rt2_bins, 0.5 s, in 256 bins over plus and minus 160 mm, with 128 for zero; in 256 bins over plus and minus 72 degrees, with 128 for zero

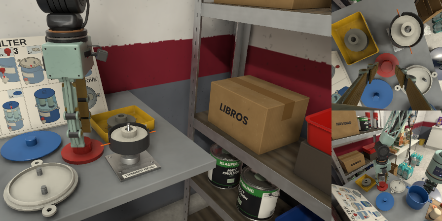R 697 -403 67, -1 0 -100, -88 48 0, 66. Camera 46 -275 423, 78 -47 -42, -51 -86 1

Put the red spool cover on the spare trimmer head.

0 128 128 108 128 127 128 159
